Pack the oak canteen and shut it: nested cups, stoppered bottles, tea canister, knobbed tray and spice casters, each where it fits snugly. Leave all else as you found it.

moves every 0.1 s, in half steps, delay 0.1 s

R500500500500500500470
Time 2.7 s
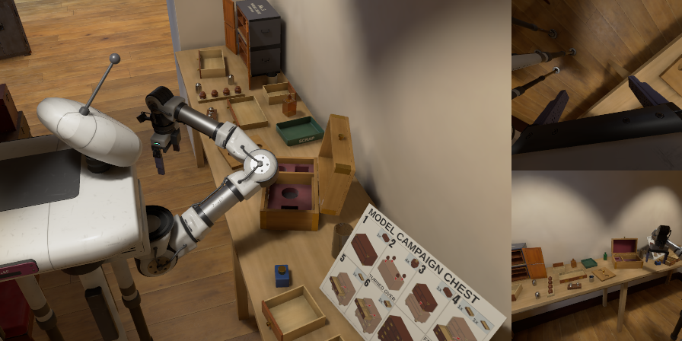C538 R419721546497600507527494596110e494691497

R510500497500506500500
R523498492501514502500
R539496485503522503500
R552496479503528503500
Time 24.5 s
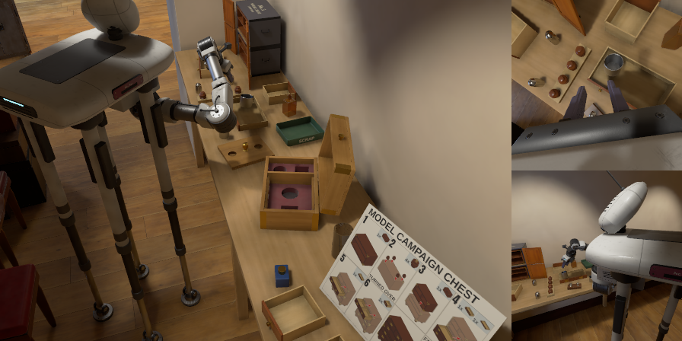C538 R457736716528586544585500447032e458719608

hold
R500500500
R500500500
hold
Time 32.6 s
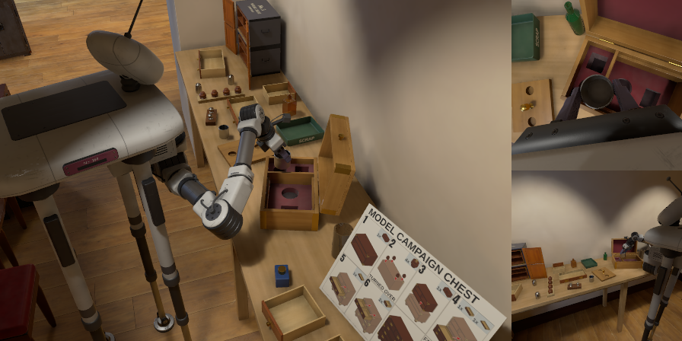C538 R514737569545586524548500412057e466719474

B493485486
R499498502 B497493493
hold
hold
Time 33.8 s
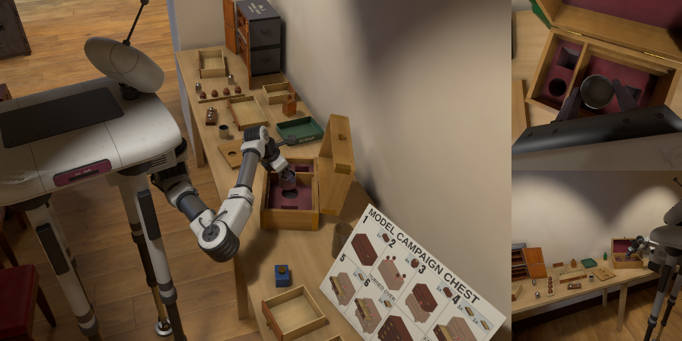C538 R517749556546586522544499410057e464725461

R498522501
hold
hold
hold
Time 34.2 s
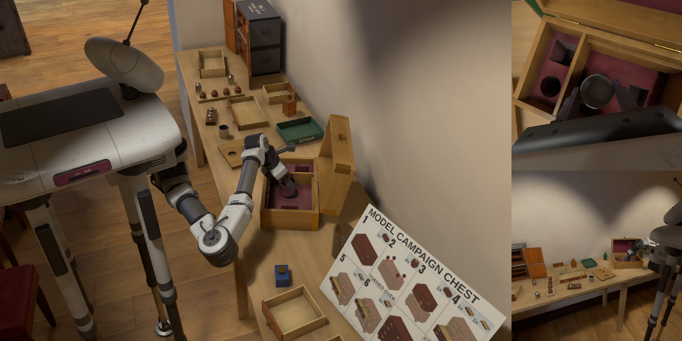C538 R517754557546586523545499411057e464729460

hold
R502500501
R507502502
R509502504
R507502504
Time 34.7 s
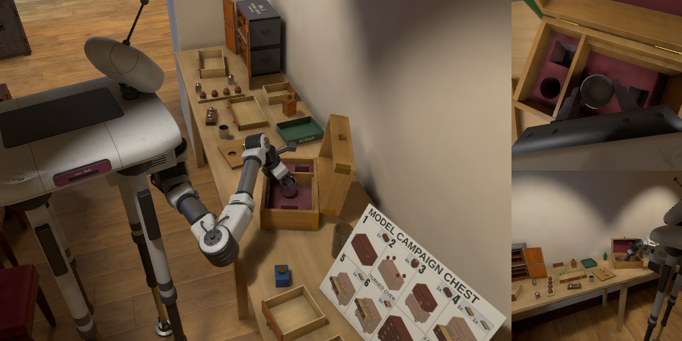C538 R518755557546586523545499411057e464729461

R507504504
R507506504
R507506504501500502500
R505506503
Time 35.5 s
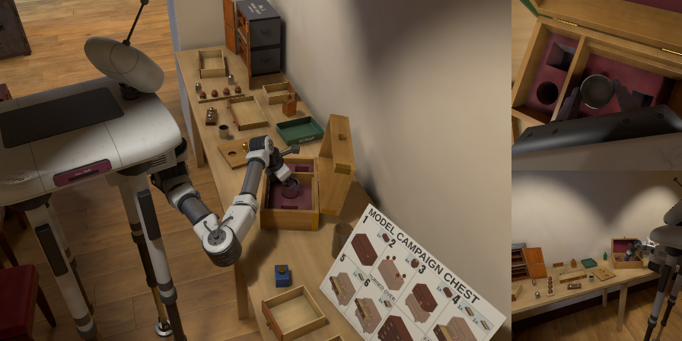C538 R520758558545586523545500411057e466730462

R500510500
R500510500
R500510500
R500510500
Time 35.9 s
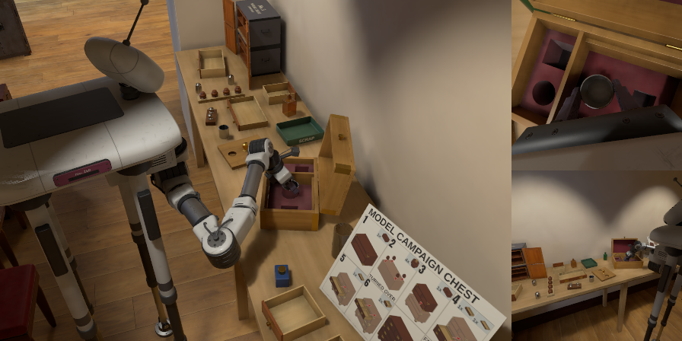C538 R520761558545586523545500411057e466731462

R500510500
R500510500
R498508501
hold
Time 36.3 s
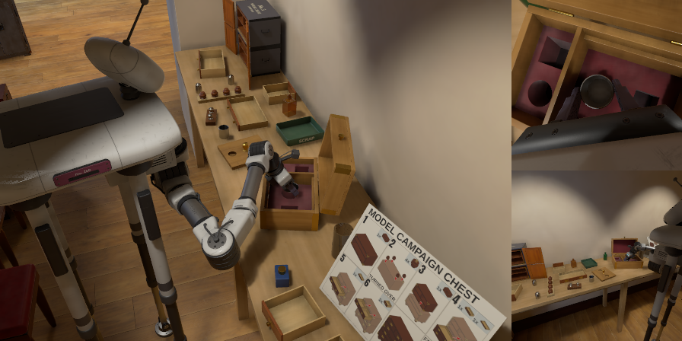C538 R520763558545586523545500411057e465733462

hold
hold
R500500500500500500510
hold
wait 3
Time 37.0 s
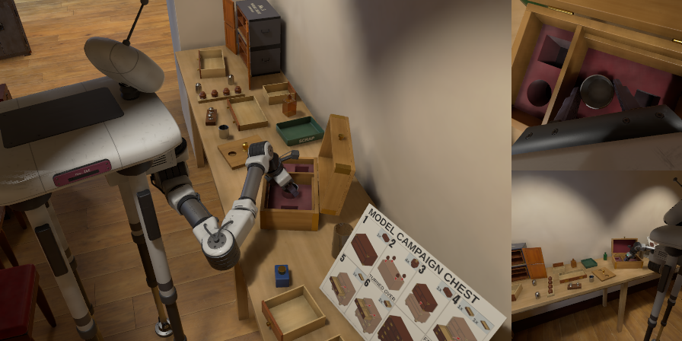C538 R520763558545586523545500411067e465733462

hold
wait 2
R495476495
R489450491
R488426479
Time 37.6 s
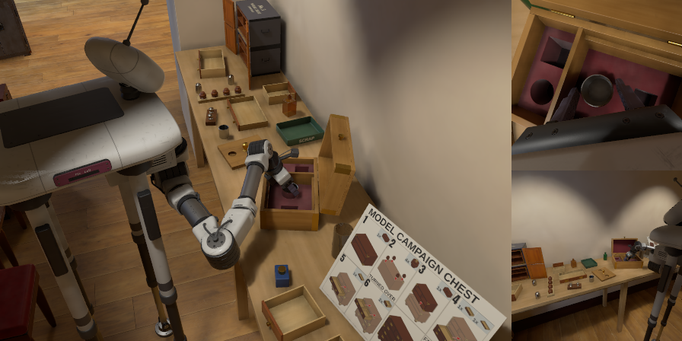C538 R519760558545586523545500411067e465732461

R490414465500498500506
R497422451498488501500
R505440443497476503500
R513456428493468506500
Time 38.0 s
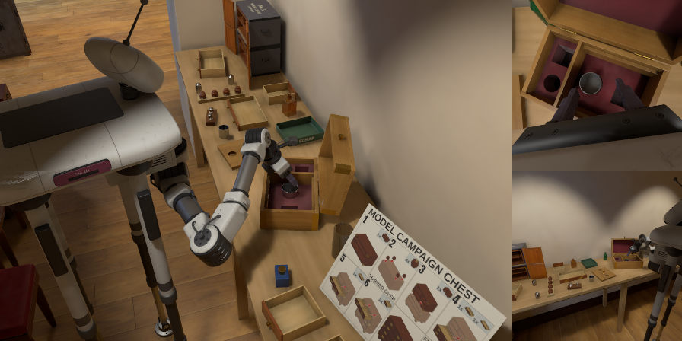C538 R517743549544587525550499413073e459725458

R520464415493464506500
R524468406493462506500e472526487
R527468405493462504500
R532472412493464504500
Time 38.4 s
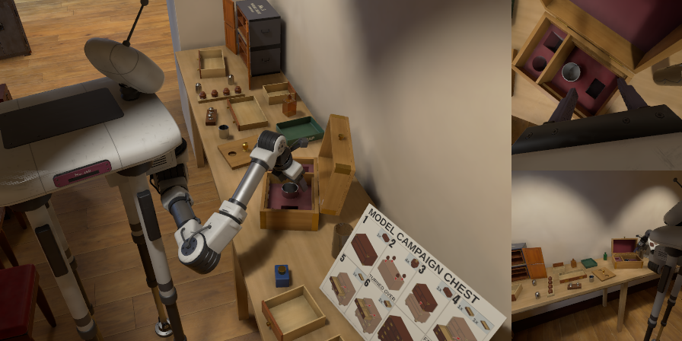C538 R521735531532590531571498430073e452729455

R536474419493464506500
R542480428491464507500
R551484438491464505500e501422504
R563488449492464502500e513414511
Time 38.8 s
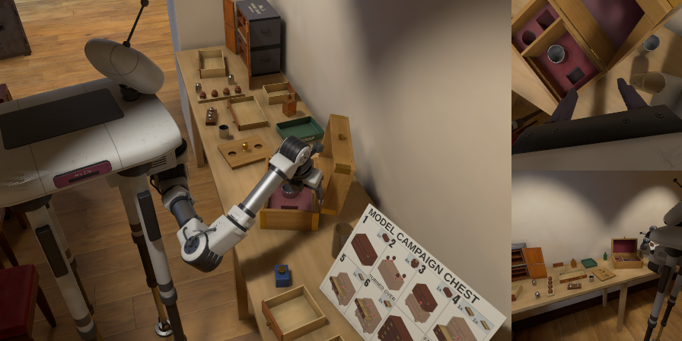C538 R529730514519592533588499452073e454728456

R573490455492466500500e536430523
R585500470492466500500e562450537
R589504483492468500500e567448546
R590508496492470500500e573458554
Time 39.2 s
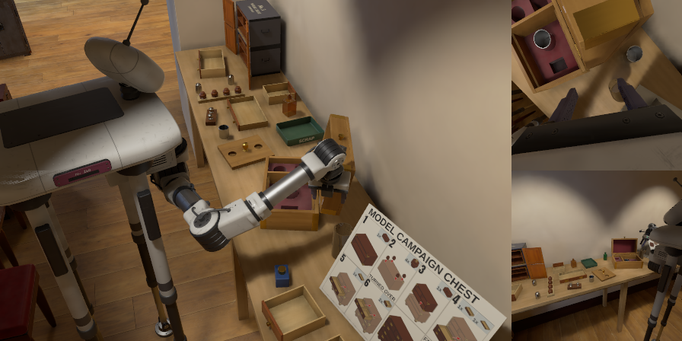C538 R545728506509594532597499476073e460713460

R590510502491470498500e579478561
R587516505491468498500
R579524509492468500500
R568532512494472500500
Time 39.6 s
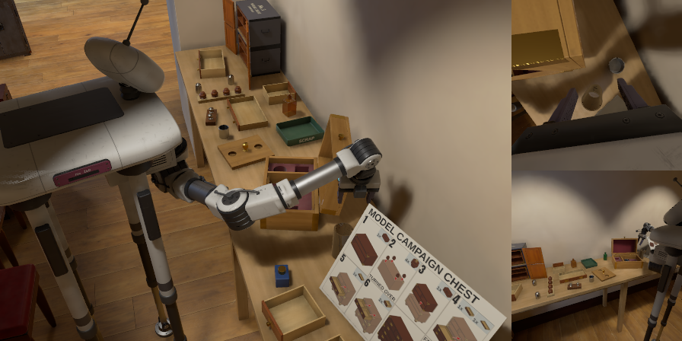C538 R564731506501596529600499499073e477707473

R556540515496478499500
R543550519496484499500
R533556522498488499500
R523560523499490498500
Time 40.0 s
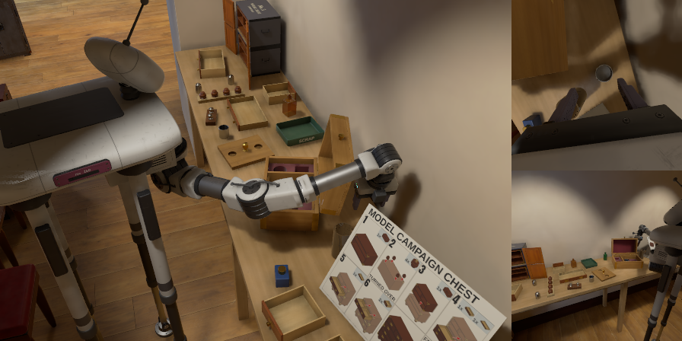C538 R575740509497596526599499515073e490709485

R513562523499490498500
R506556523500492500500
R505546517500494500500
R503526510
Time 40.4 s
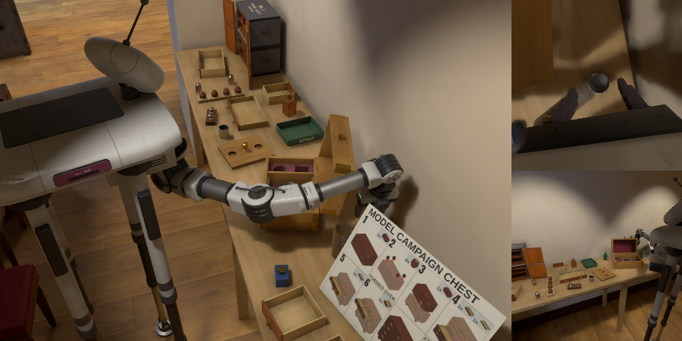C538 R577752514495596526598499521073e493715487

hold
R500500500
hold
hold
R498520501
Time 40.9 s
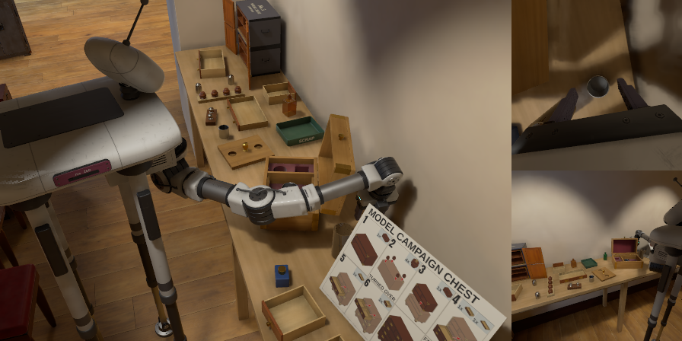C538 R578754514495596526598499522073e493717488

R498540499
R499548498500498500500
R499540498
R498524501
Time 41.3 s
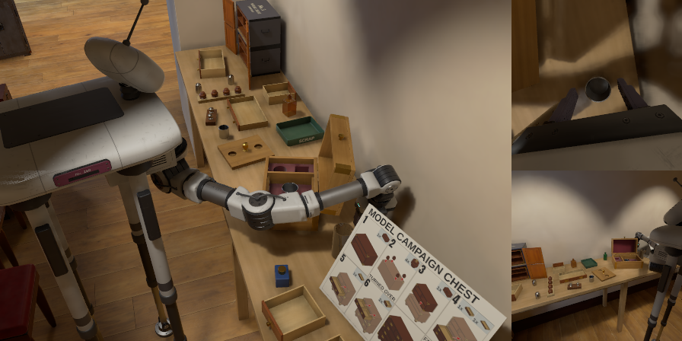C538 R578762514495596526597499523073e492721486

R500508500
hold
R500500500498500501460
R500500500500500500460
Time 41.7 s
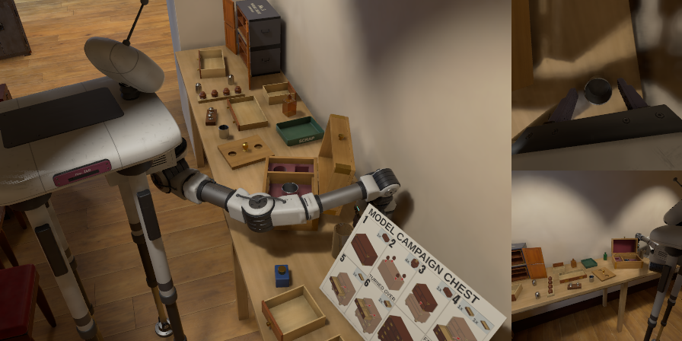C538 R578764514495597526597499523073e492722486

R500500500500500500460
hold
R500498500500500500460
R500498500500500500460
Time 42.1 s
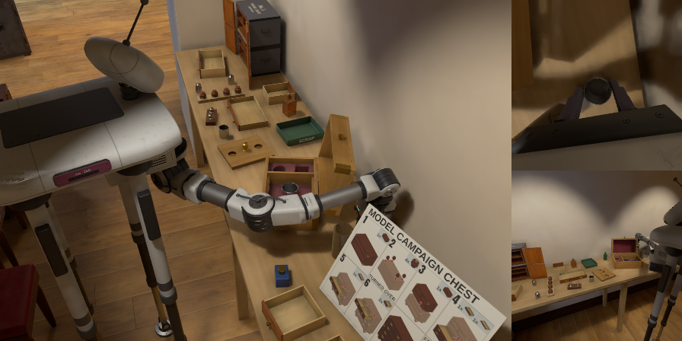C538 R577764514495597525597499523051e492722486

R500500500500500500490
R500500500500500500490
R500498500500500500490
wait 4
R500500500
hold
hold
hold
R499474498
R501450498500502500500
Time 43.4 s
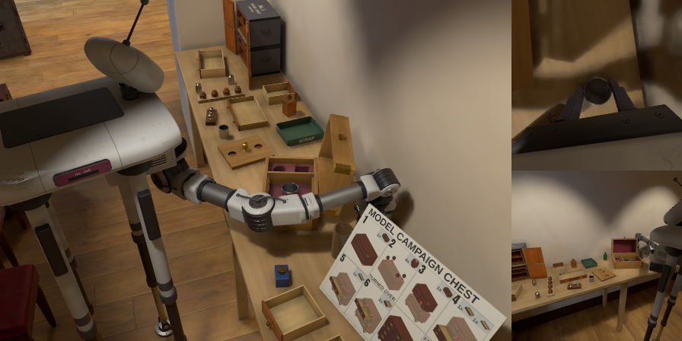C538 R578764514495597525597499523050e492722486

R504434493500504500500
R507430488500510500500
R509428481500522500500
R509430475500532500500
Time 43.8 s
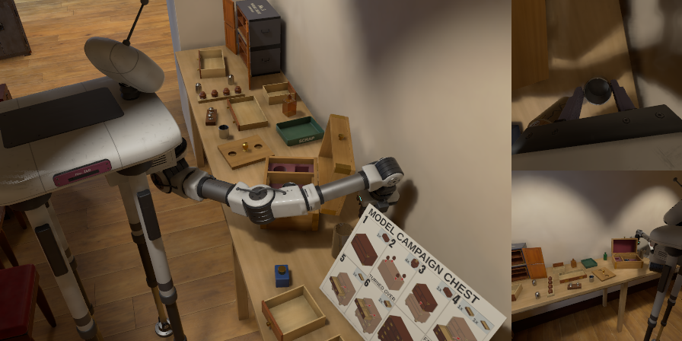C538 R578752513496597526598499519050e493715488

R495430468500536500500
R479432469500538500500
R459442474500538500500
R443456481500538500500
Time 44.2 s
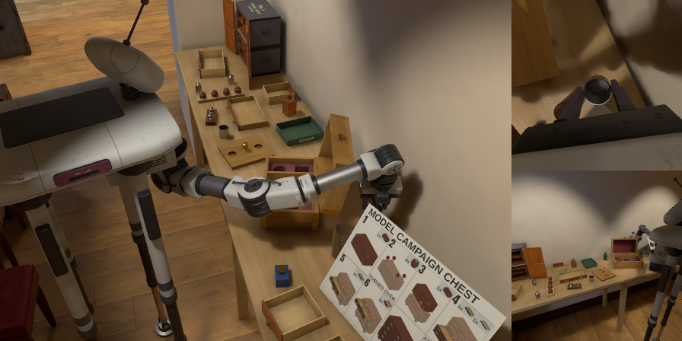C538 R577737507503597526600499493050e490708486

R423464484500538500500
R407466487502538499500
R399468489502536501500
R398470493502536501500
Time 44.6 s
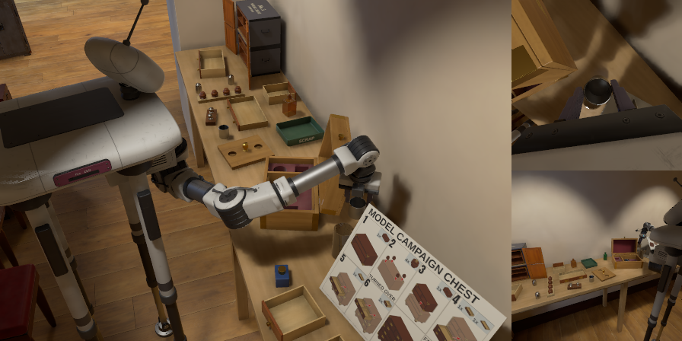C538 R562728503511597524594498465050e473704470

R404478504501538502500
R412484518501538502500
R422492534501538502500
R430500547500538500500
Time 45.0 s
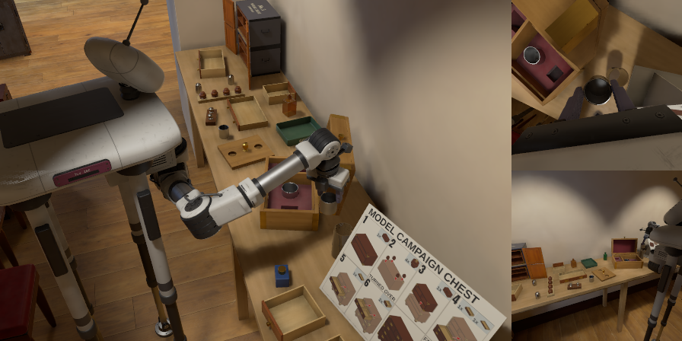C538 R541724504517596520580499440050e454701460

R439508563500536500500
R447514577502536501500
R458522588501536502500
R467528597501536502500e527486515
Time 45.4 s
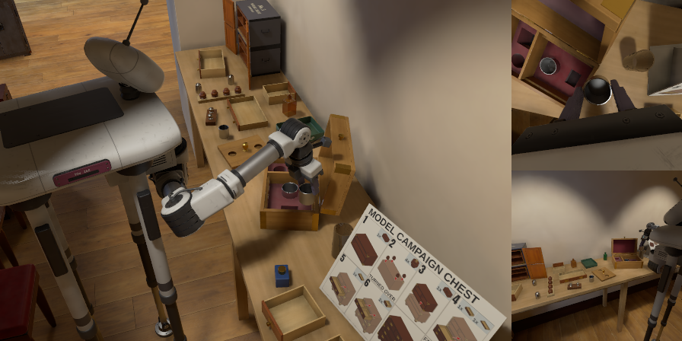C538 R528725517522596515561499421050e444696458

R472532601501534502500e557508517
R475532603501534502500e567504525
R475532603500534500500e574500533
R476532600500532500500e578498541
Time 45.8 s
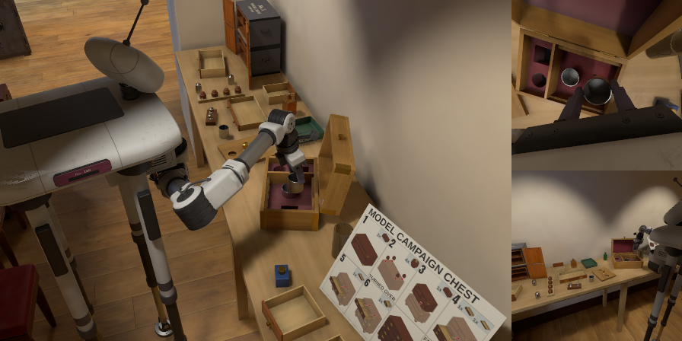C538 R522732538524597509538499408050e454694463

R481538580500526500500e575516537
R487542558500520500500e560522529
R492546531501512502500
R496542514
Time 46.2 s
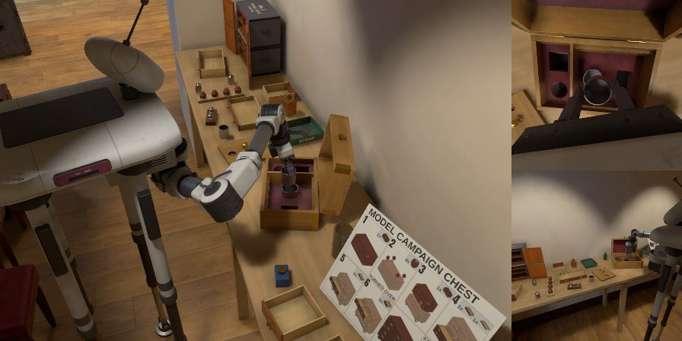C538 R518740556526596504519499402050e469697470

R497526505
hold
R500500500
hold
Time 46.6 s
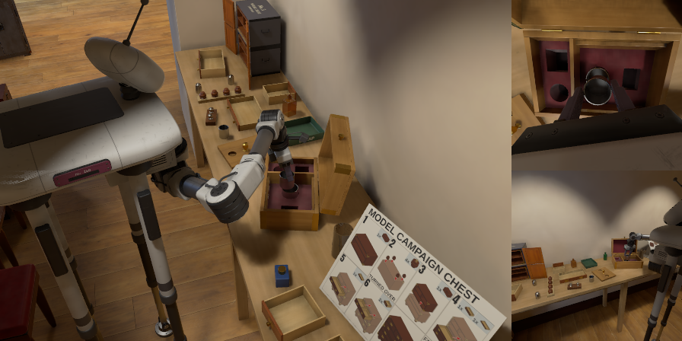C538 R517746558525597503518499402050e471698471

hold
R502500499
R506502500501500498500
R509502502
R509502502
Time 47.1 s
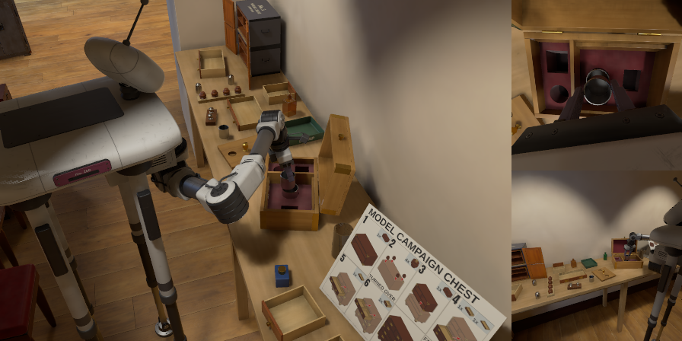C538 R518747558526596504518499402050e471699471

R509504502
R507506502499500498500
R504508501
R502510499
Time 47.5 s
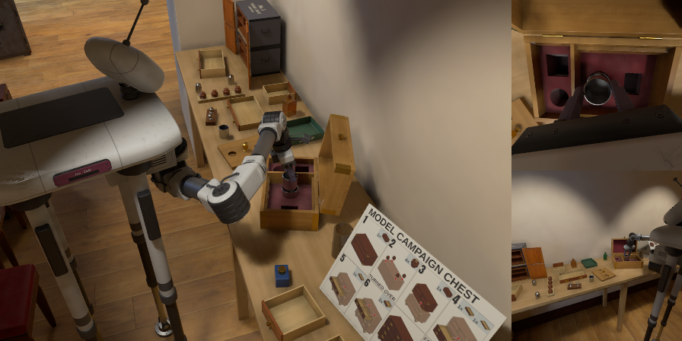C538 R520748558527596504518499402050e472699472

R500510500
R500510500
R500510500
R500510500
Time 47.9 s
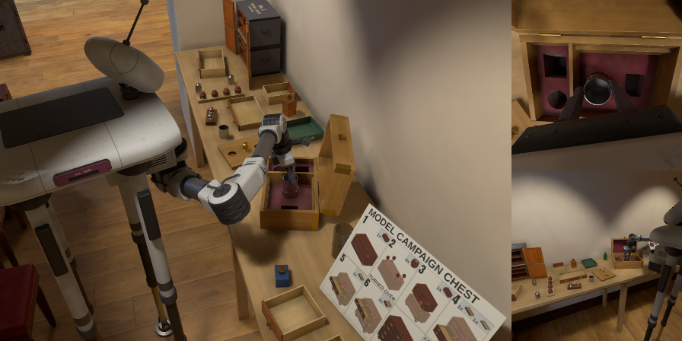C538 R520750558527596504517499402050e472700471

R500508500
R500508500
R500510500
R500510500
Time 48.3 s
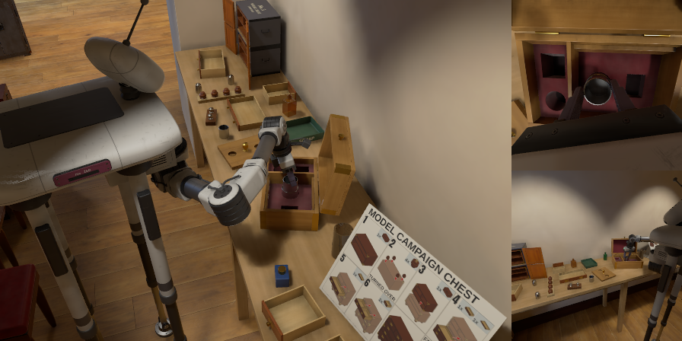C538 R520753558527596504518499402050e473701471

R500510500
R500510500
R500510500
R500508500
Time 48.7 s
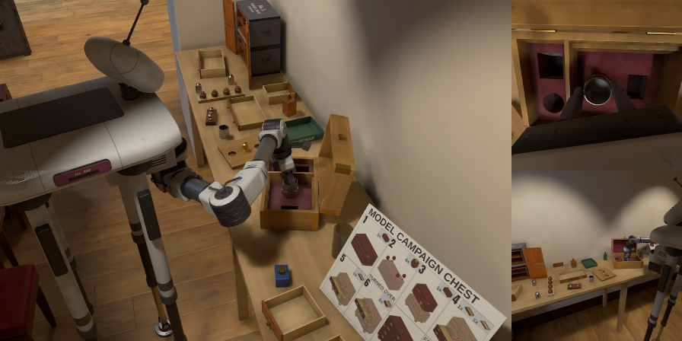C538 R520755558527596504517499402050e473702471

R500508500
R498510501
R498510501
R500510500
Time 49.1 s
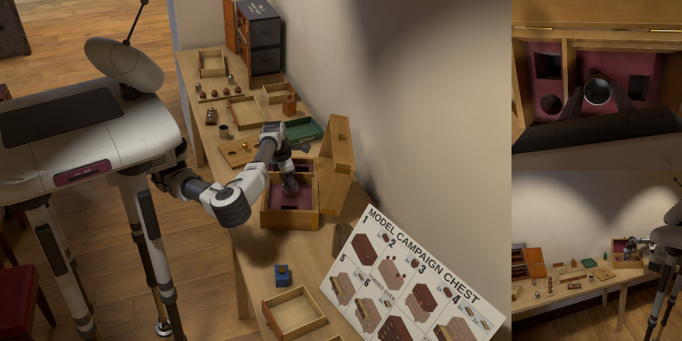C538 R520757558527596504518499402050e473703471

R500510500
R500508500
R500506500
hold
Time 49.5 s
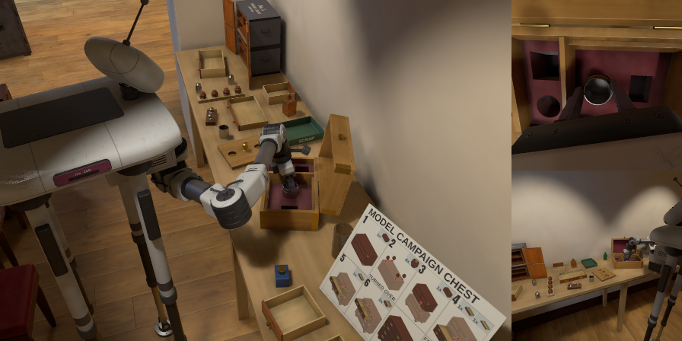C538 R520759558527596504517499402050e473704471

hold
hold
R500500500500500500510
hold
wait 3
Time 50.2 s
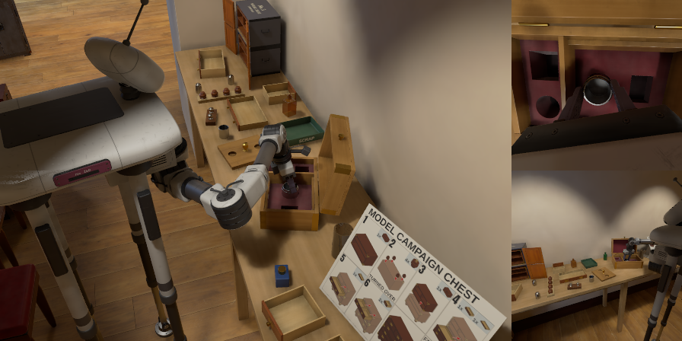C538 R520760558527596504518499402058e474704471

hold
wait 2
R494476502502498499500
R488452508502496499500
R473440528501492498500
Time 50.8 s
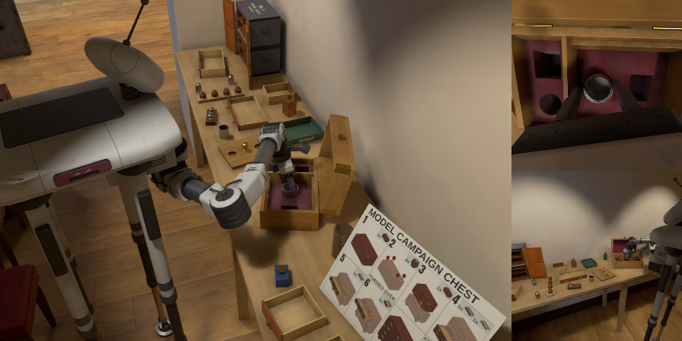C538 R519756559527596505519500402060e473703471

R457440554501486498500
R443452572501482498500
R438466582503480495506
R435480589505478495500e545482556
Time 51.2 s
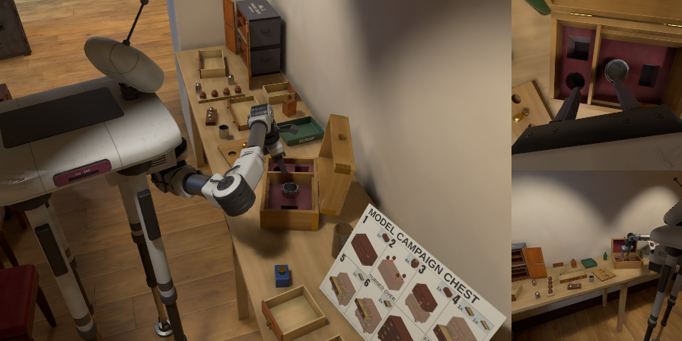C538 R509745571529595509529500404060e476696476

R435488593503478497500e568510566
R435494593503476497500e569512576
R437498592505474495500e558500581
R437502592505474495500e560510589
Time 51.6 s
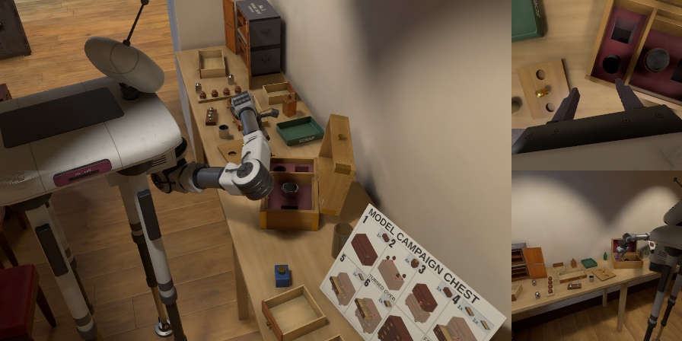C538 R495743591530594516545501411066e488695490

R437504594505474495500e557508600
R437506594505474496500e540492605
R435506593505474495500e539502610
R437506592505474495500e537520618
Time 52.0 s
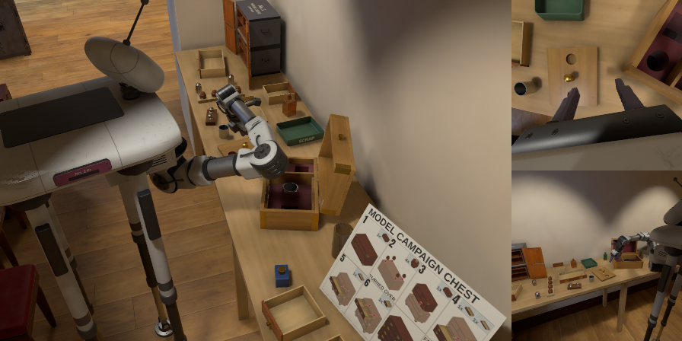C538 R481743611530592525561502421066e499695511

R437510594505474495500e525510618
R437512594505476496500
R437512594503476497500
R439514594503478495500e496498611
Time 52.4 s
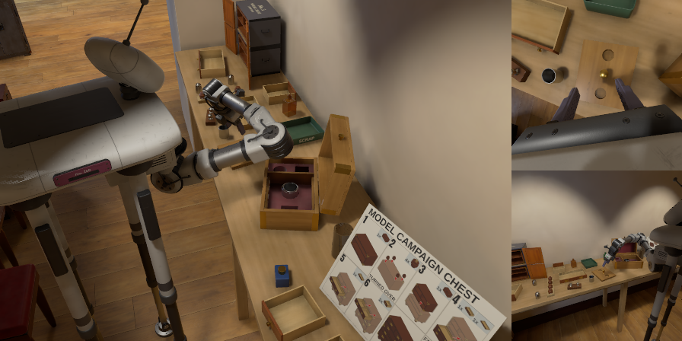C538 R468745632528590533575501434066e505696536

R443518595505478495500e497530615
R447524592505480496500e493540608
R453528584503484497500e485526594
R468528565503488497500
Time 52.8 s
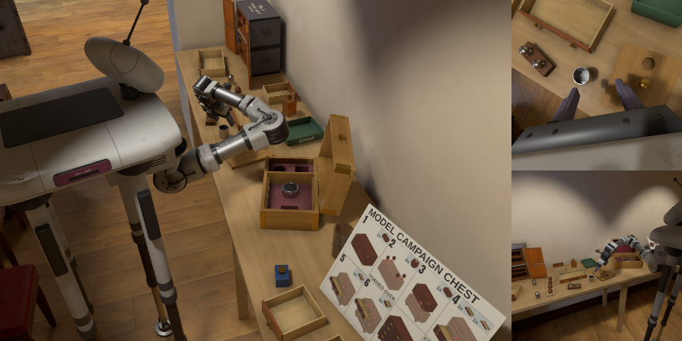C538 R456750652525589539584500446066e503700560

R485528544502492499500
R498518521
hold
R500498500502500499500
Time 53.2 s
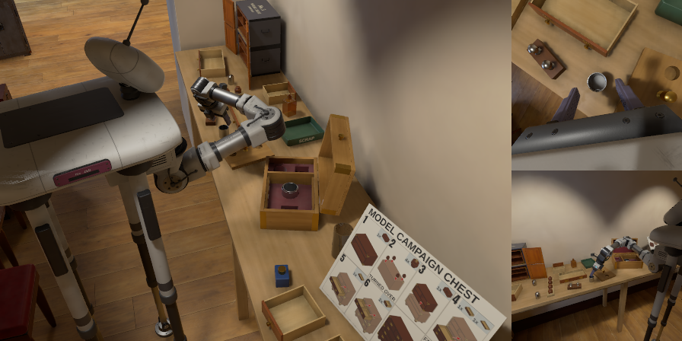C538 R452755660524588541587500450066e501703571

hold
hold
hold
R505520509
R509540516
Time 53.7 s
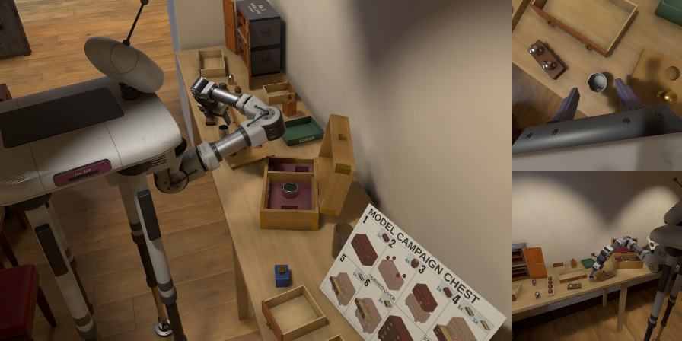C538 R452754660524588541587500450066e501703571

R509546518498500499500
R507540517
R503522512
R501508504
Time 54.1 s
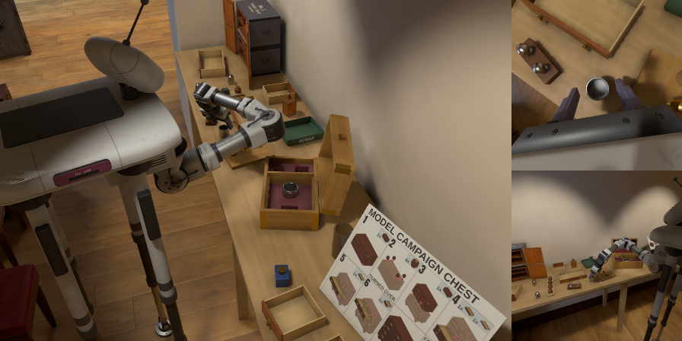C538 R454763664524588540587499450066e501707574

hold
R499500498500500500460
R500500500500500500460
R500500500500500500460
hold
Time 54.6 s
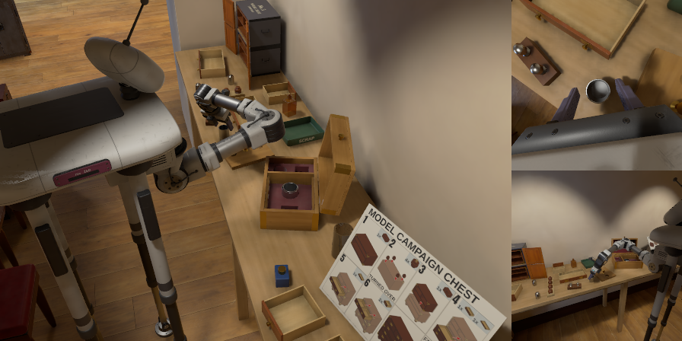C538 R454764664524588540587499450065e501707574

R500500500500500500460
R500500500500500500460
R500500500500500500490
R500500500500500500490
R500500500500500500490
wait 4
R501476498
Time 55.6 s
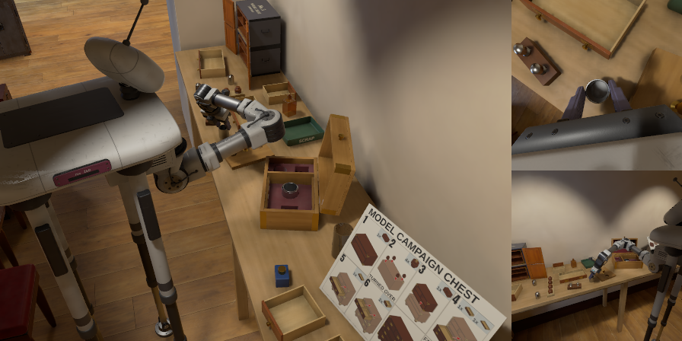C538 R454764664524588540587499450043e501707574

R505450495500504500500
R515426479500508500500
R526416459500512500500
R537424440500514500500
